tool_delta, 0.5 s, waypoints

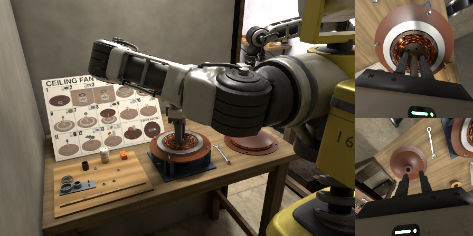R 257 334 881, 0 100 1, -99 0 -10, 28. L 5 442 792, 0 100 0, -30 0 -96, 31. Base. Camera 542, 0 42 91, 100 1 0

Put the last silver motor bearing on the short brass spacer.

R501500501500500499500 L494503420500500500500 B500500500
